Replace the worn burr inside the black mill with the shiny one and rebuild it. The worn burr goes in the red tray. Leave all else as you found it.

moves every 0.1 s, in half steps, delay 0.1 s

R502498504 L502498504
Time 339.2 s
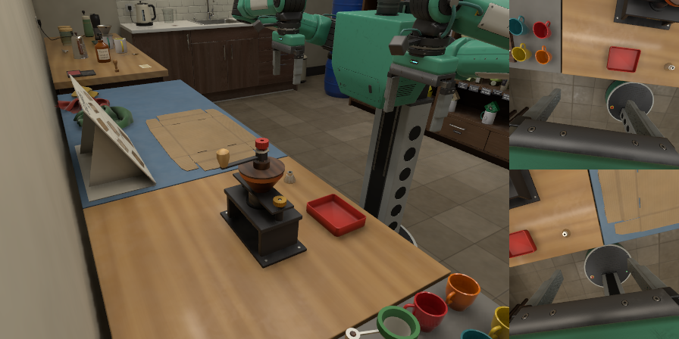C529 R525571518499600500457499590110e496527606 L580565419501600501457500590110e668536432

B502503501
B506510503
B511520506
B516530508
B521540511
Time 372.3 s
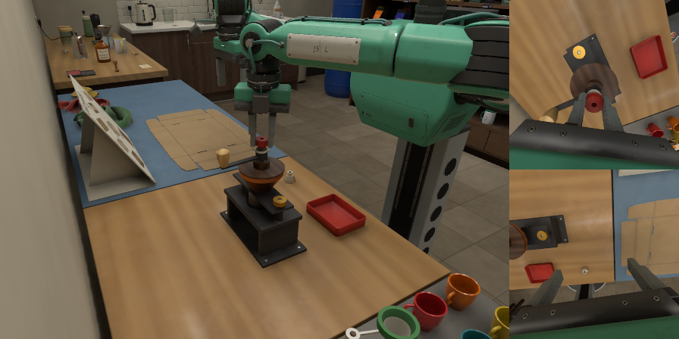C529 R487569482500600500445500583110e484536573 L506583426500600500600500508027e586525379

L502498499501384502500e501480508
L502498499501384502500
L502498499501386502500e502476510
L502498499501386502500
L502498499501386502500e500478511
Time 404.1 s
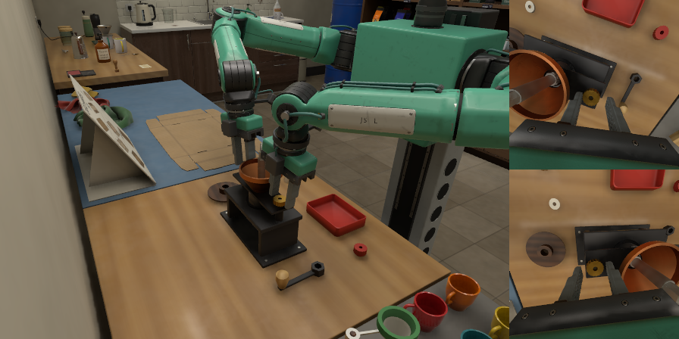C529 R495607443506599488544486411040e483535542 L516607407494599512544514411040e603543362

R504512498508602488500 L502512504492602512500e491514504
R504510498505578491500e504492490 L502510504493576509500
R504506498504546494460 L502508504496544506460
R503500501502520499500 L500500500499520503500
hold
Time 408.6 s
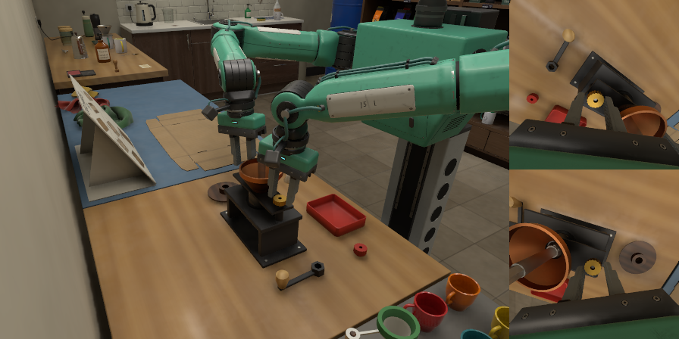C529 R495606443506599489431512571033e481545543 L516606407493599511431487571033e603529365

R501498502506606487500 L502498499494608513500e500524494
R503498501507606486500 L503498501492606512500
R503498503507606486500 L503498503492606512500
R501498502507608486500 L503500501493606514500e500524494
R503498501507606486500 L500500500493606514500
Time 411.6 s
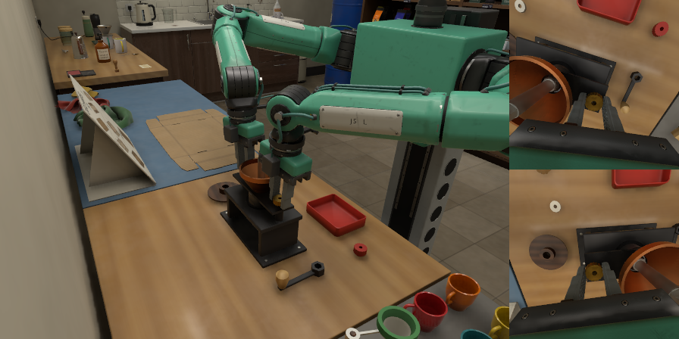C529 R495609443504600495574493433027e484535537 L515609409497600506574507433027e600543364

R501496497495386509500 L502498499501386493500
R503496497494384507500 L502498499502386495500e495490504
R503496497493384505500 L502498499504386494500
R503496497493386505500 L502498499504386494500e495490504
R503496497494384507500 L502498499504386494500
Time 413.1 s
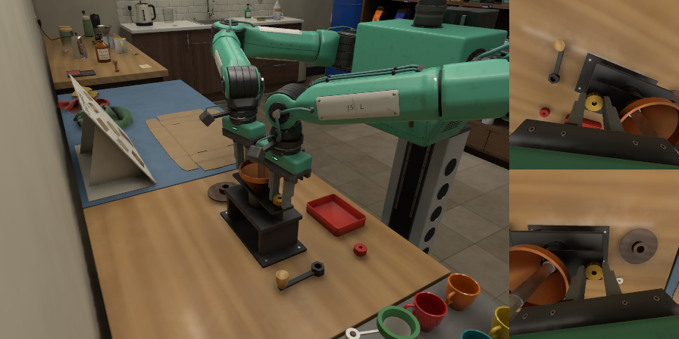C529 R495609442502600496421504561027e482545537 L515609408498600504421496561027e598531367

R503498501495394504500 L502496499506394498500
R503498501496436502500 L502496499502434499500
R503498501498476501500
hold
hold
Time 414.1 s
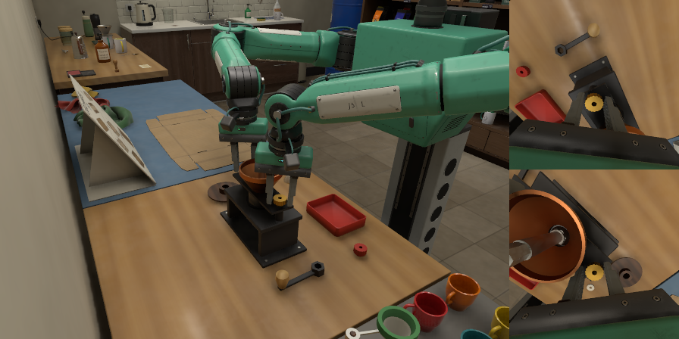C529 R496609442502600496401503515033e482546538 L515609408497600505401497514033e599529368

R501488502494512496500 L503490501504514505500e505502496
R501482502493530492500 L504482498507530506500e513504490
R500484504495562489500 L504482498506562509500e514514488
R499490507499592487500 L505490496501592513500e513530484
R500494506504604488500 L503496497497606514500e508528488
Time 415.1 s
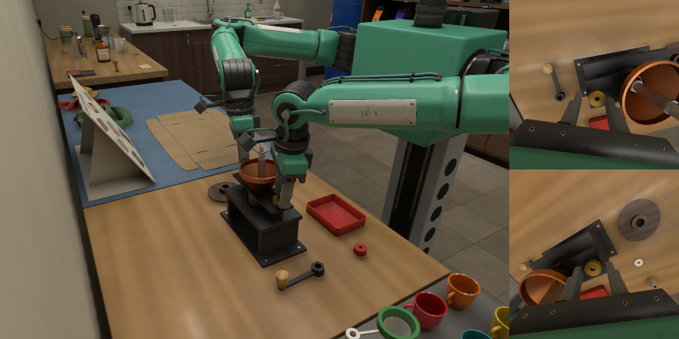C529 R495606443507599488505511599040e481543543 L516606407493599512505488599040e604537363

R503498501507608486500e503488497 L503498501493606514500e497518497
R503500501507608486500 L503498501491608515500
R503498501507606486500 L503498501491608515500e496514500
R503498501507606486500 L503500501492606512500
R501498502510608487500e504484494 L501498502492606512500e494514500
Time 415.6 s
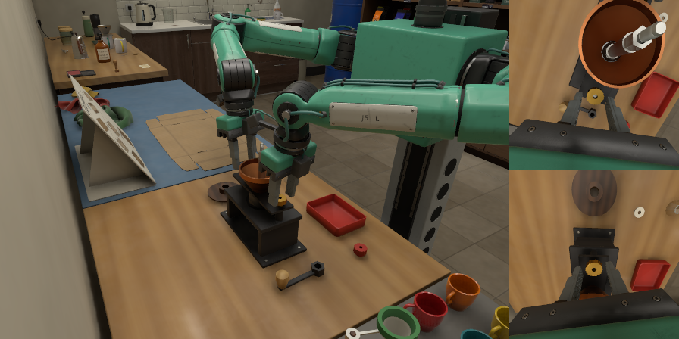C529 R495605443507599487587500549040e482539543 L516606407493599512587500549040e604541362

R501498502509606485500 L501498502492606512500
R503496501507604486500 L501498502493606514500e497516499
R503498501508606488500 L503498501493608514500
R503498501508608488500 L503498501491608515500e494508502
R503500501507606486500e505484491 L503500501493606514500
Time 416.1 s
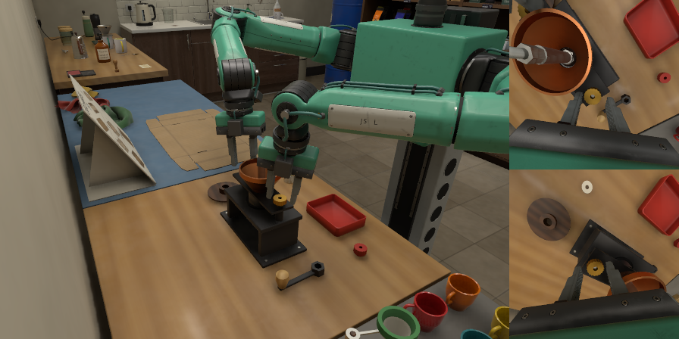C529 R495606443507599488587488452040e483535543 L516606407493599512587512452040e604544361

R504500498509606485500 L500500504492604512500
R505502496510606487500 L498502505490604513500
R504508498511606489500 L500508504490606513500e489514505
R502514499509600490500 L502512504492602512500e491512504
R504512498505576491500 L502512504495576509500
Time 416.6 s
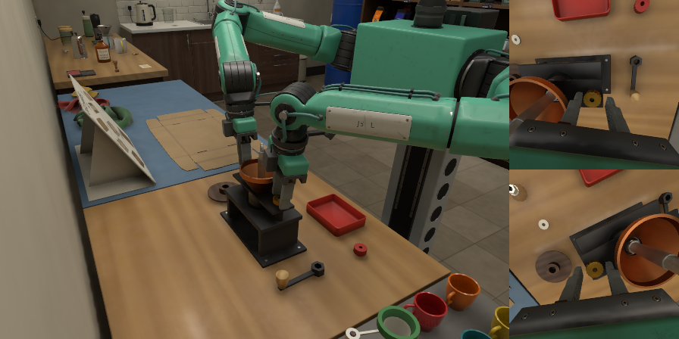C529 R495607443506599489507488401040e484530540 L516608408494599511507512401040e603547362

R506506498504546494460 L500508504497546503460
R503502501501522497500 L501502502498522501500
R501498502500506500500
hold
R501498502501492502500 L501500497500490500500
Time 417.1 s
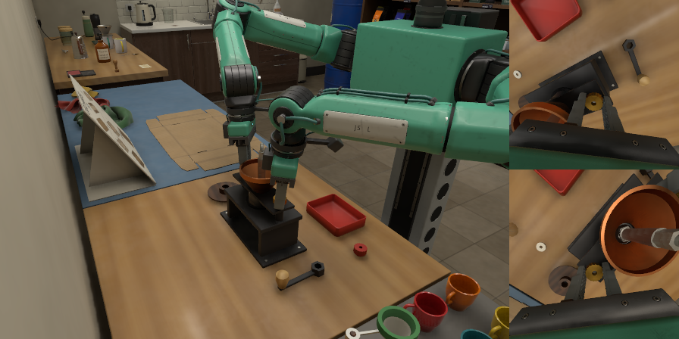C529 R496608443506599489485490402028e485529539 L515609409495599512484511402027e602549362

R500498500499452507500e499506492 L501500497500450496500
R499498498498410512500 L502500499500408489500
R499498498497392514500 L502500499501390487500e490488506
R499498498494388513500 L500500500501386487500
R500498496494386513500 L500500500502386488500e487484510
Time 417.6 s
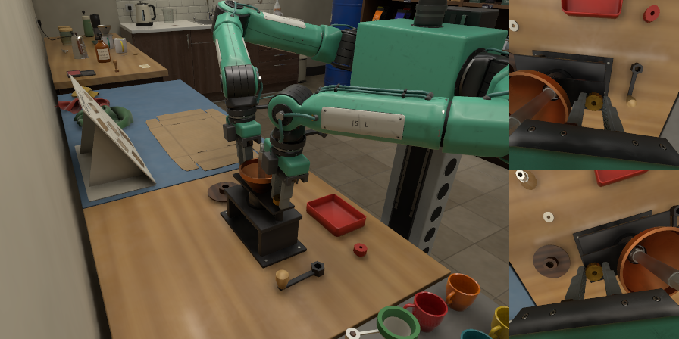C529 R496608443505600494558493419027e484532537 L515609409496600507558508419027e601546363

R500498496496386510500e499516492 L500500500501386491500
R500498496495386509500 L500498500501386493500
R502498495493386505500 L502498499504386494500
R502498495493384505500 L502498499505386496500e495490504
R502498495491386506500 L502498499505388496500
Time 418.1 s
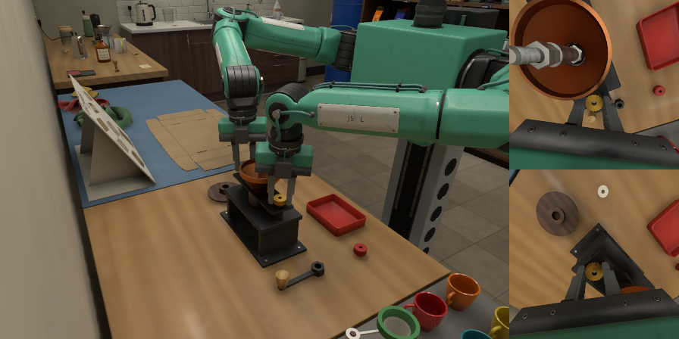C529 R495608443503600496599497513027e483537537 L515609409497600505599502513027e600542364

R502498495491386506500e497514499 L502498499504386494500
R504498494494386507500 L502498499504386494500
R505498496492386507500 L503498501506386493500e495492504
R505498496492386507500 L503498501506386493500
R505498496492386507500 L503498501506386493500e492486507
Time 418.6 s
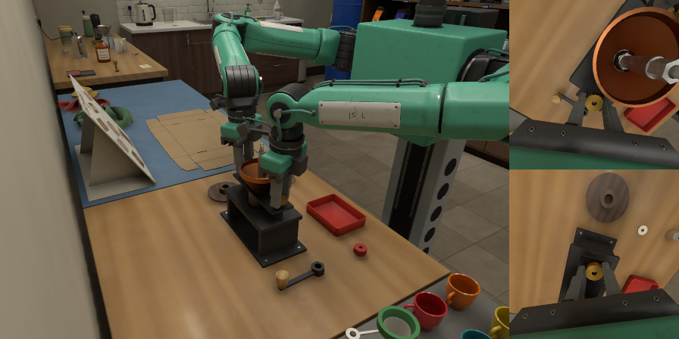C529 R495608443503600497537502593027e483540537 L515609409496600504536498593027e600539364

R506498498491386506500 L503498501508386493500
R506498498491386506500e498512501 L503498501509386494500e497492503
R506498498491386506500 L503498501507386495500
R504498498491384506500 L503498501507386495500e494486507
R504498500493384505500 L503498501507388495500
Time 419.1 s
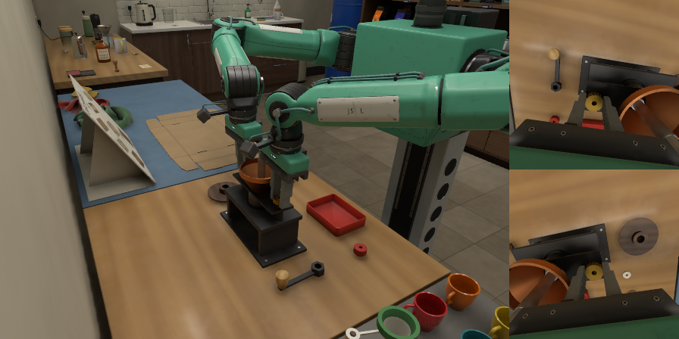C529 R495608442502600497436504577027e482543537 L515609408497600503436496576027e599535366

R504498500493386505500 L503498501507386495500
R504498500493394505500e499510503 L503498501507394497500e497490503
R503498501494432502500 L503498501504434498500
L503498501502476499500
hold
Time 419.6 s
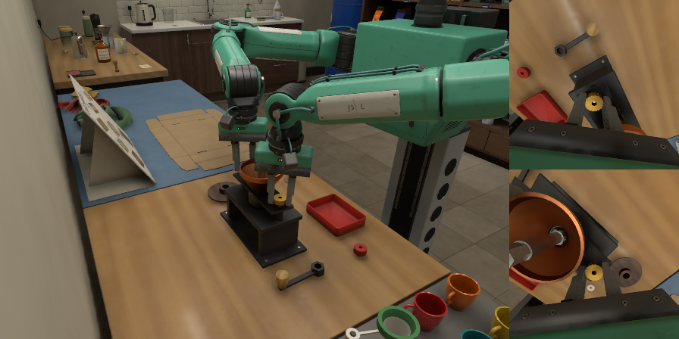C529 R495608442502600495401503515027e482545538 L515609408498600505401497515027e599532367

hold
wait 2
R503498501499500498510 L503498501501500502510
R503498501499500498506 L503498501501500502506
hold
R503498501500500500500 L501498502500500500500
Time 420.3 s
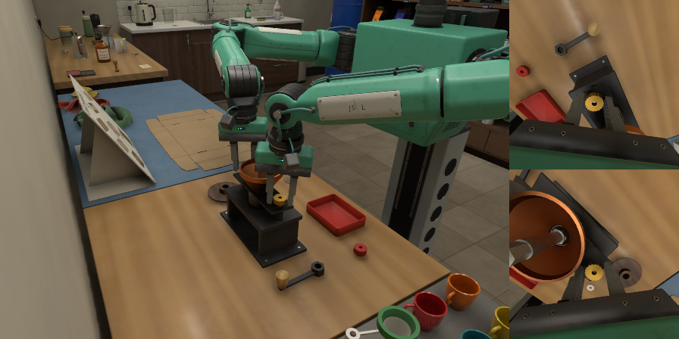C529 R495608442503600495401503515033e482545538 L516609408497600505401496515033e599532367

R501494502497506499500 L500492500501508502500
R501486502494520496500 L502484499507520506500
R500482504494548491500 L504482498507546508500
R500486506497582488500 L505488496503582512500
R499492507500604485500e499494513 L505492496499604513500e511522489
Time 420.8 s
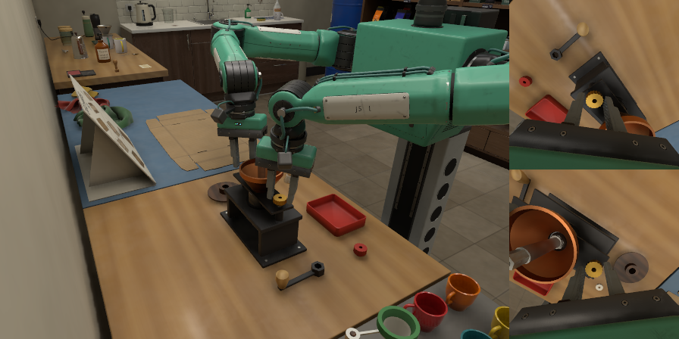C529 R495606443505599490413510549033e481545542 L516606408494599510413490548033e603535364

R500496504503610486500 L504496498495610515500e506518493
R502496504506610487507 L503496501493612516507
R503498501507610486500 L503498501493610514500e498522496
R502500499510610487500 L501500502489610511500
R504502498513610490500 L500502504486610508500e481512508
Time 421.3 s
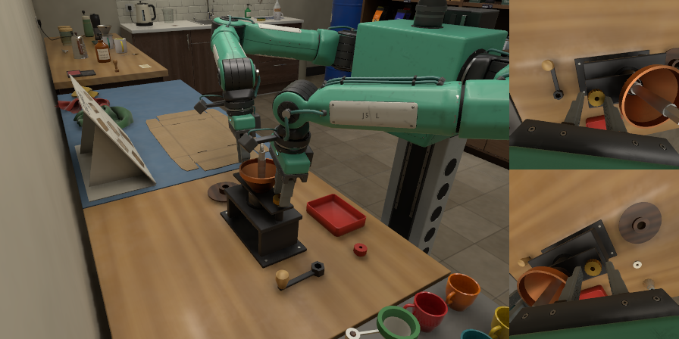C529 R495605443506599489500511599040e482541543 L516606407493599512500488599034e604540362

R504506498515610494500 L500508504484610504500
R504510498516612496500e508482471 L499510503484612504500e477506512
R504512498512594497500e506486478 L502512504488592503500
R506508498506562498500e503496486 L500508504494562502500
R504502498502532499460e501500493 L500504504498534501460
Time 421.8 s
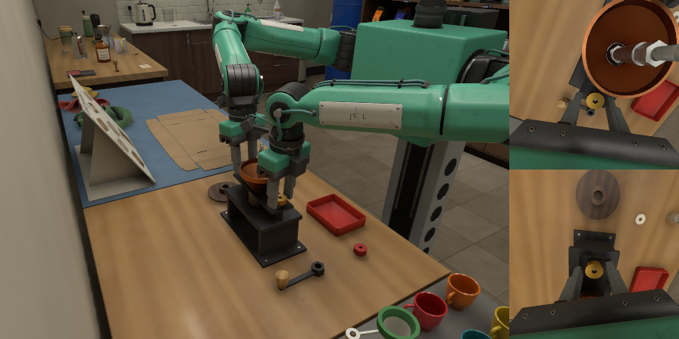C529 R495608442503600495577500564040e483538537 L515609408497600505577499564040e600541364

R503500501500512500500
hold
R501498502
R501498502498476501500 L501498502500476500500
R501498502497434503500 L501496502502434499500
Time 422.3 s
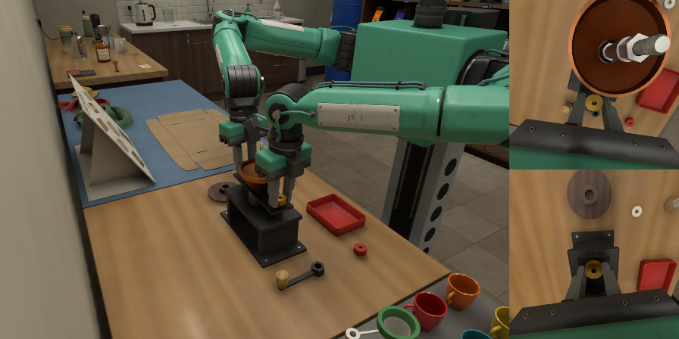C529 R496608442503600495576501564027e483538537 L516609408498600505576499564027e600541364

R501498502496406506500 L501496502503406497500e495490504
R500498500494396507500 L501496502504396494500
R498498501492396507500e498510501 L501496502506396493500
R497498499492396507500 L500498500507396495500
R497498499492398507500 L500498500507396495500e497492503
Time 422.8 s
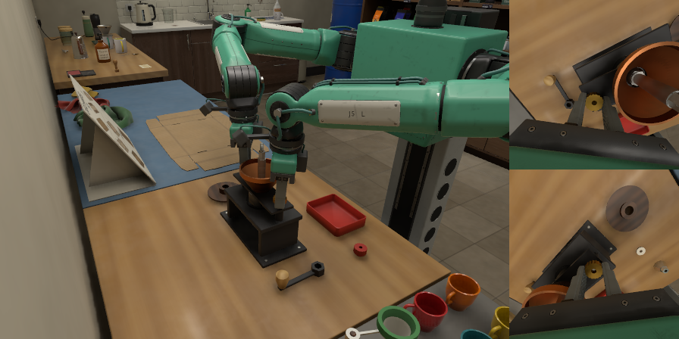C529 R496608443504600497493503600027e483541537 L516609408497600503493497600027e599539365

R497498499491396506500 L500498500509394494500
R497498497491394506500 L500498500509394494500e497492503
R498498496491396506500 L500498500507396495500
R498498496490398506500e498510505 L500498500506398498500e501490502
R498498496491396504500 L500498500506396498500
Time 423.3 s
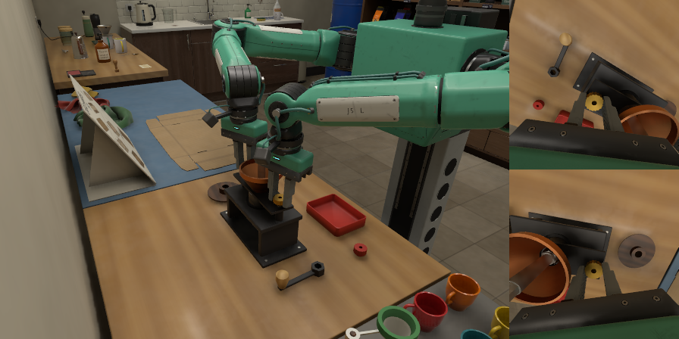C529 R496608443503600497413504549027e482544537 L515609409497600504413496549027e599535366

R500494496493420503500 L502494499503420497500e498486505
R500490496495462504500 L502490499501460497500
R500486496497490503500 L502488499
L503492501
hold
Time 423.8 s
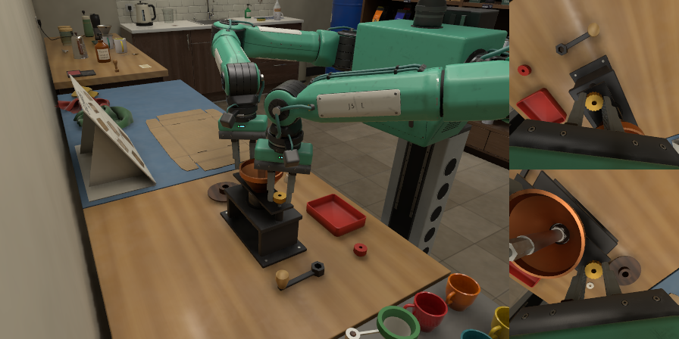C529 R495607443503600496401503514027e482544538 L515607408498600505401497514027e599532366

hold
hold
R502470495 L502472499
R503442497 L504446498
R511430506498502501500 L513434499500496500500
R525440518500504500500e504468509 L525442503500490500500
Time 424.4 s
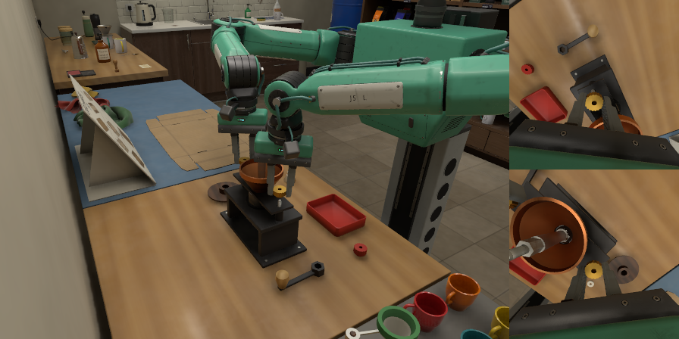C529 R495599442502600495401503515027e482540539 L516600408498600505401497514027e601529366

R541478531501506502500e500482517 L545476504500482500500
R554524543501510502500e496504523 L566518499499476498500
R560562547500510500500e493524525 L578554496501470497500e550512473
R561580544500510500500 L578572496501468497500e547522472
R559590543501510502500 L570586497501468497500e536528477
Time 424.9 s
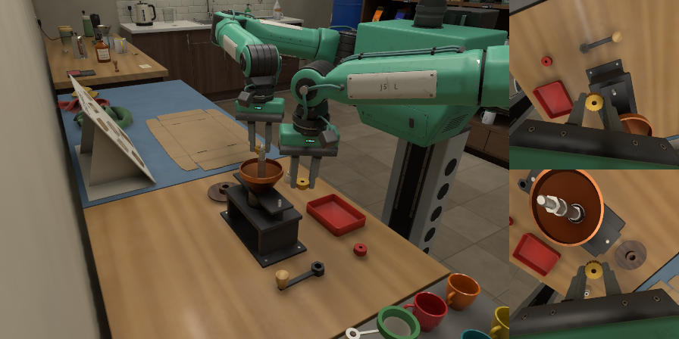C529 R508603452501600495402502522027e481541545 L531603408497600504400498493027e613529361

R553594541501510502500 L560596499501466497500
R548598539501512502500 L543602500499466498500
R544598534501512502500 L530604501499468498500
R535582527500508500500 L522588502502474499500
R525560518500506500500 L515564500502482499500e494532496
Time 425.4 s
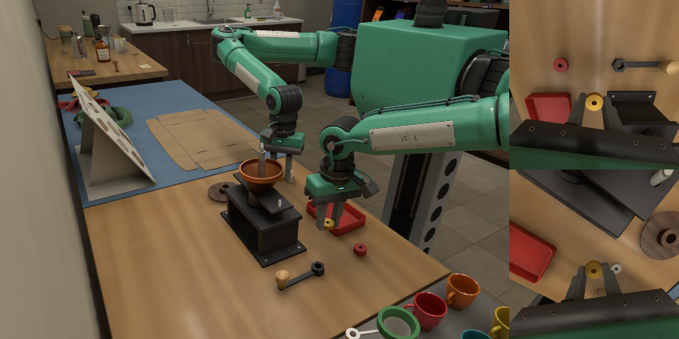C529 R521630462498600496405500532027e480554545 L544630407499600504407500463027e616540357

R515530511 L509532501500490500500e492512501
R507508506
L502498504
hold
hold
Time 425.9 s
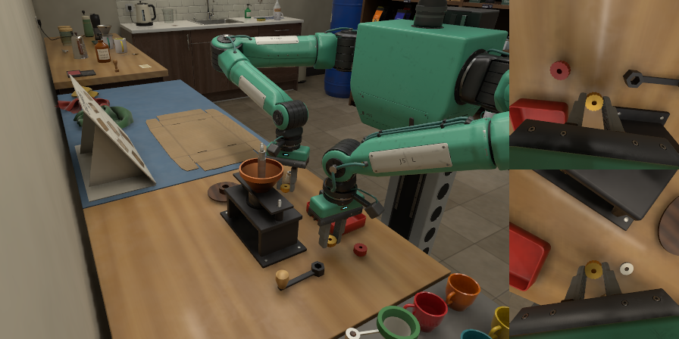C529 R524636464498600496406500534027e480556545 L545636408498600504410500457027e615542357

hold
R500518500502500495500 L501518502494500502500
R501536502504500490500 L501536502489500505500
R501530502 L501532502
R500512500501500497515 L501512502497500503515
L503502501
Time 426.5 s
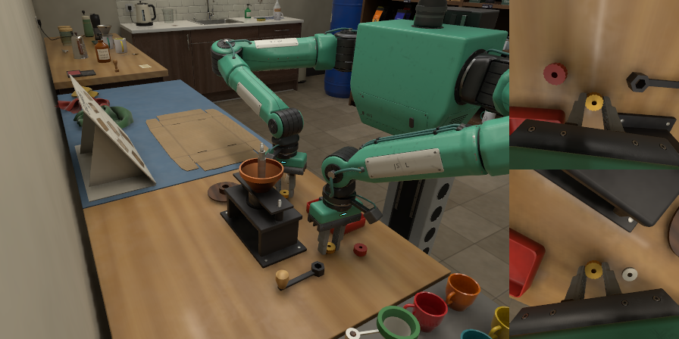C529 R523641464503600498406504534029e480560545 L545642408496600499410496457027e613544357

L503502501500500500500
hold
R501494502 L501494502
R501466502 L501468502
R499434498498504501500e499460503 L503446501
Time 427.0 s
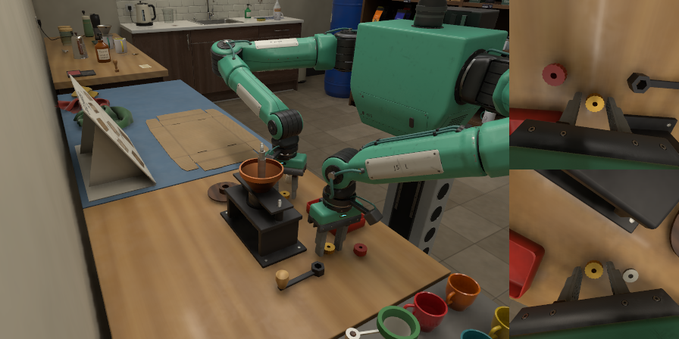C529 R523641464504600498406504534042e480559545 L545642408496600499410496457042e614543357

R493404483501516502500 L503456501
R485388469501528502540
R481384458503532501540
R477382453503534501540
R479382453503534501540e513436469
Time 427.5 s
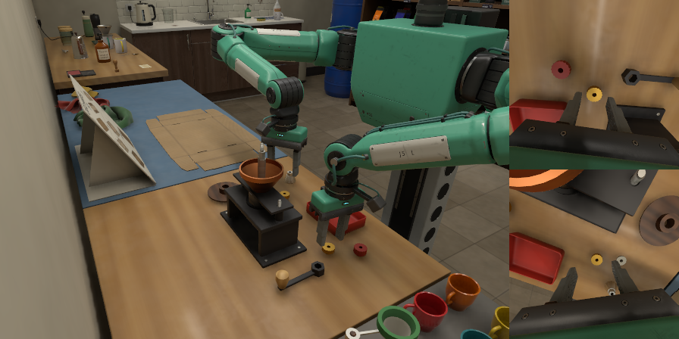C529 R520613456502600498415502552081e481543541 L545635407496600499410496457042e615540357

R478382451501534502500e518434465
R472390442501534502500e521444455
R468402431503534501500e524452443
R462420418503534501500
R461444414501532502500
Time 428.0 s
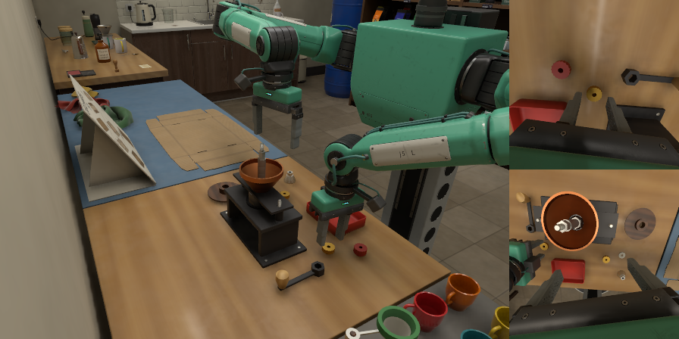C529 R512584439500600500436500577110e488528528 L545635408496600499410496457042e615541357

R468492431501526502500
R478536455501520502500
R488562481
R497564497498504501500
R499542503
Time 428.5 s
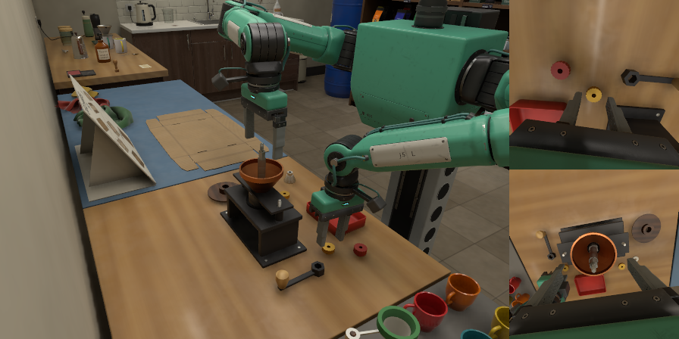C529 R505588425500600501452499588110e490532518 L545635407496600499410496457042e615541357

R502516504
hold
hold
R501498502
hold
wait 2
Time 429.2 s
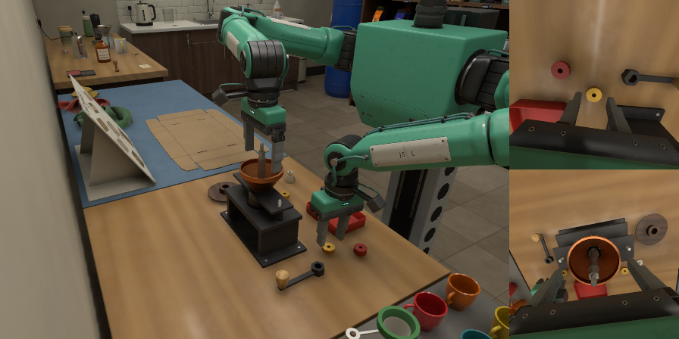C529 R505592425499600501452499588110e490533518 L545635407496600499410496457042e615541357

R502498504 L502498504
L500498504
R502498504
hold
R502498504
hold
R501508502
R501524502
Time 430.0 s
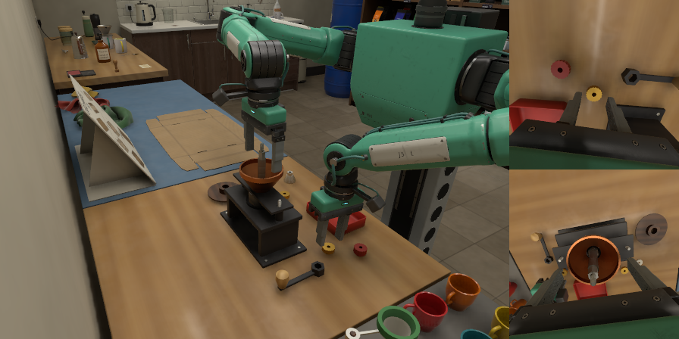C529 R505593426499600500452499588110e489534518 L545635408496600499410496457042e615541357

R501536502
R501540502
R499532503
R501516502
R501504502500500500460e501500497
